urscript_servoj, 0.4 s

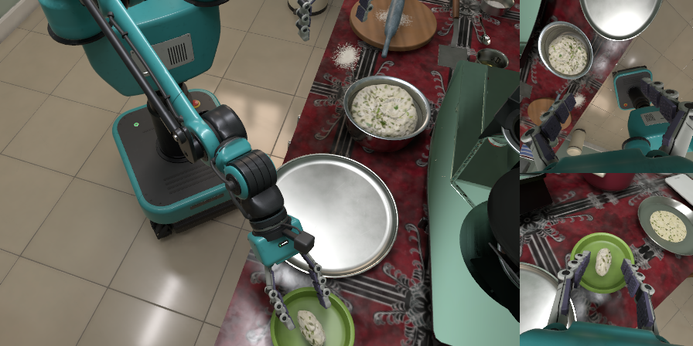R joints -12 71 114 -9 44 13, 933 -11 71, 73 5 -68, 6 -100 0, 62. L joints 8 15 101 0 90 -8, 540 251 290, 0 0 -100, 0 -100 0, 116. Torso joints 121. Camera 1085 -174 812, -49 24 -83, 44 90 0
servoj([-0.2134, 1.2322, 1.9982, -0.1584, 0.7621, 0.2212]) # right
rq_move(120) # right
servoj([0.1419, 0.2572, 1.7594, 0.0005, 1.5690, -0.1411]) # left
rq_move(0) # left
set_torso([0.121])

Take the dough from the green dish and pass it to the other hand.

servoj([-0.2136, 1.2914, 2.0037, -0.1586, 0.7623, 0.2216]) # right
